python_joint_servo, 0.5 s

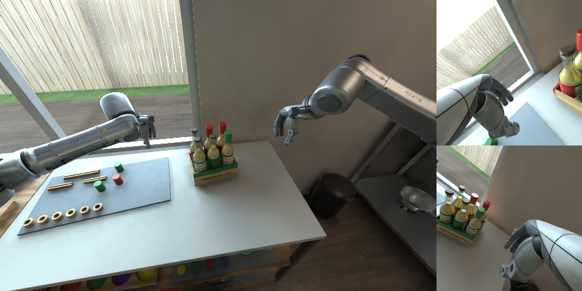R joints 60 66 -37 110 -114 82 -138, 604 -219 1132, 0 0 -100, 98 18 0, 35, tips 14 25 134, 26 76 136, 7 77 135, -11 44 71. L joints 51 61 -49 111 46 -77 63, 699 300 1041, 0 0 -100, -100 -9 0, 46, tips 13 -19 134, 25 -82 135, 6 -82 136, -11 -44 71. Torso joints 779. Base. Camera 141 1 1486, 76 1 -65, 1 -100 0
right.servo_j([1.044, 1.151, -0.644, 1.925, -1.984, 1.430, -2.414])
right.gripper.move(0.035)
right.move_thumb(0.014, 0.025, 0.134)
right.move_index(0.026, 0.076, 0.136)
right.move_middle(0.007, 0.077, 0.135)
right.move_ring(-0.011, 0.044, 0.071)
left.servo_j([0.896, 1.072, -0.859, 1.932, 0.796, -1.339, 1.096])
left.gripper.move(0.046)
left.move_thumb(0.013, -0.019, 0.134)
left.move_index(0.025, -0.082, 0.135)
left.move_middle(0.006, -0.082, 0.136)
left.move_ring(-0.011, -0.044, 0.071)
torso.move(0.779)
base.move(0.000, 0.000, 0.000)

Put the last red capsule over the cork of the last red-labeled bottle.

right.servo_j([1.043, 1.150, -0.646, 1.925, -1.987, 1.428, -2.414])
left.servo_j([0.682, 1.253, -0.800, 1.923, 0.772, -1.164, 1.099])
left.move_ring(-0.011, -0.044, 0.070)
torso.move(0.780)
